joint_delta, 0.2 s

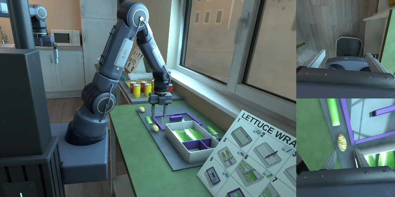R joints 60 3 -2 120 -15 40 -51, 194 -491 101, 0 -1 -100, -1 -100 1, 49. L joints -37 13 -2 91 -16 88 37, 368 83 344, 0 0 -100, 0 -100 0, 110. Torso joints 481. Base. Camera -677 -254 530, 92 -18 -35, -18 -98 5

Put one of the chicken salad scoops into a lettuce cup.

R485516505517479473550500
